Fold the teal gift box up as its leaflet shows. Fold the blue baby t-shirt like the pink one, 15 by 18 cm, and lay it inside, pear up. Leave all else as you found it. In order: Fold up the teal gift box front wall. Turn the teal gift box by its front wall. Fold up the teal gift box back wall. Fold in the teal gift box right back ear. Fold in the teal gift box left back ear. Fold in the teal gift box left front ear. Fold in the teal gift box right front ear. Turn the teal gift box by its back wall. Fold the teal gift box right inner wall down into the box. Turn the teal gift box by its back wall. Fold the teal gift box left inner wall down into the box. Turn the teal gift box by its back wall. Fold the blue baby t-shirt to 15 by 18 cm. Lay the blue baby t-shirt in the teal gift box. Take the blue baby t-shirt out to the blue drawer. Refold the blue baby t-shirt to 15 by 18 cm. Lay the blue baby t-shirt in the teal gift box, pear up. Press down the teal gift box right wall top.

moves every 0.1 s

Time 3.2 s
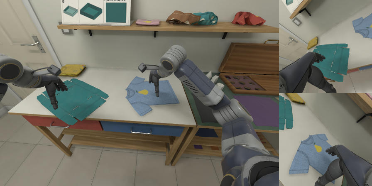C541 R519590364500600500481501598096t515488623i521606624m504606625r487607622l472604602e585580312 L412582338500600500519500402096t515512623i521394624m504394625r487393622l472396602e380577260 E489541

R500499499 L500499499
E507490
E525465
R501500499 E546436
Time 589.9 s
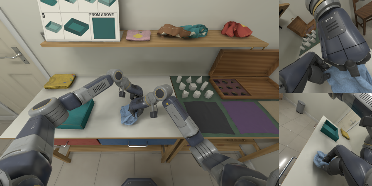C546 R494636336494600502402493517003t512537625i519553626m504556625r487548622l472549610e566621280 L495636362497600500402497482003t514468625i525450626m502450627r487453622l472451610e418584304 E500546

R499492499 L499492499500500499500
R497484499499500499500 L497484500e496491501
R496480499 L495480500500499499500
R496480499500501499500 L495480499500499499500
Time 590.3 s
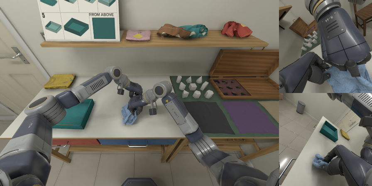C546 R493631336495600501402494517003t512537625i519553626m504556625r487548622l472549610e566619284 L494631362498600500402498482003t514468625i525450626m502450627r487453622l472451610e416581304 E500546

R496479499500501499500 L496479499
R497478499500501499500 L496478499500500499500
R498477499500501499500 L497477500500499498500
R499477499500501499500 L498477500
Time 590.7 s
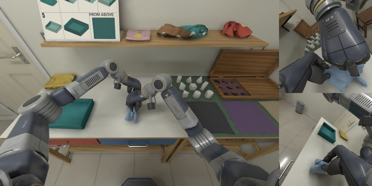C546 R492621336496600501402496519003t512537625i519553626m504556625r487548622l472549610e565614289 L492621362500600500402500481003t514468625i525450626m502450627r487453622l472451610e414578304 E500546

R500477499 L499477499501500499500e498488502
R501477499 L500476499501500499500e498487502
R502477499 L500477500500499499500e500490502
R502478499500501500500 L501478500500499499500e502491503
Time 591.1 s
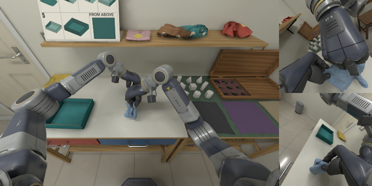C546 R492611336497600501402497519003t512537625i519553626m504556625r487548623l472549610e565609295 L492611362502600500402502480003t514468625i525450626m502450627r487453622l472451610e413573305 E500546

R502479499 L502478500e503491503
R502480499 L502479499500500499500e502489503
R502480499 L501480499500500499500
R501482499500501500500 L501483499500499499500
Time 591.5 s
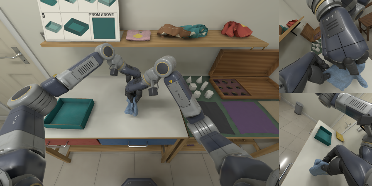C546 R493603336497600501402497520003t512537625i519553626m504556625r487548623l472549610e564604299 L493603362503600500402503480003t514468625i525450626m502450627r487453622l472451610e413569306 E500546

R501489499 L501489499
hold
hold
hold
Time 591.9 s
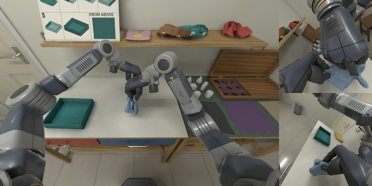C546 R493600336497600501402497521003t512537625i519553626m504556625r487548623l472549610e564603300 L493600363504600500402504479003t514468625i525450626m502450627r487453622l472451610e413567306 E500546

B500502500
B500510500
B500522500
B500534500
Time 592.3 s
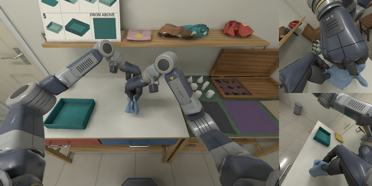C546 R492600336496600501402496521003t512537625i519553626m504556625r487548623l472549610e562603300 L492600362503600500402503479003t514468625i525450626m502450627r487453622l472451610e411568306 E500546

B500545501
B500553501
B500558501
B500559501
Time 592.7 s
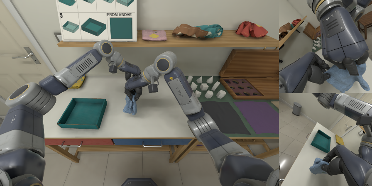C546 R493600336497600501402497521003t512537625i519553626m504556625r487548623l472549610e564603300 L493600362504600500402504479003t514468625i525450626m502450627r487453622l472451610e413568306 E500546

L502499499 B500559501
B501555501
B501549501
B500539501
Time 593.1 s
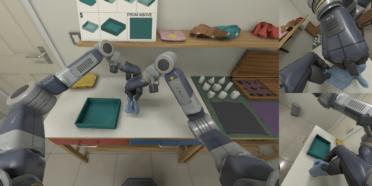C546 R493600336497600501402497521003t512537625i519553626m504556625r487548623l472549610e565603300 L493600363504600500402504479003t514468625i525450626m502450627r487453622l472451610e414567306 E500546

B500529500
R505499498 B500517500
hold
hold
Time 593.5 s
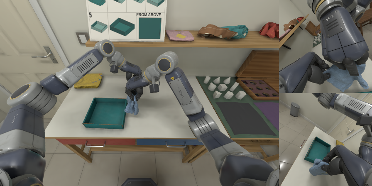C546 R494600336497600501402497521003t512537625i519553626m504556625r487548623l472549610e566603300 L494600363504600500402504479003t514468625i525450626m502450627r487453622l472451610e415567306 E500546

hold
hold
hold
hold
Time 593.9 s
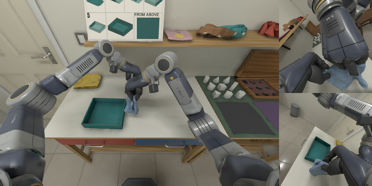C546 R493600336497600501402497521003t512537625i519553626m504556625r487548623l472549610e564603300 L493600363503600500402503479003t514468625i525450626m502450627r487453622l472451610e413567306 E500546

hold
hold
hold
hold
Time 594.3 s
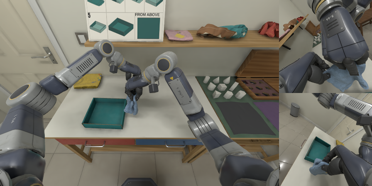C546 R493600336497600501402497521003t512537625i519553626m504556625r487548623l472549610e564603300 L493600363503600500402504479003t514468625i525450626m502450627r487453622l472451610e413568306 E500546

hold
hold
hold
hold
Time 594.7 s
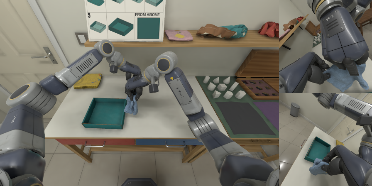C546 R493600336497600501402497521003t512537625i519553626m504556625r487548623l472549610e564603300 L493600363503600500402503479003t514468625i525450626m502450627r487453622l472451610e413568306 E500546

hold
hold
hold
hold
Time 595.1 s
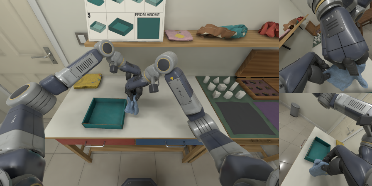C546 R493600336497600501402497521003t512537625i519553626m504556625r487548623l472549610e564603300 L493600363503600500402503479003t514468625i525450626m502450627r487453622l472451610e413567306 E500546

hold
hold
R501505499 L502504499
R503510498 L504510498500501500500
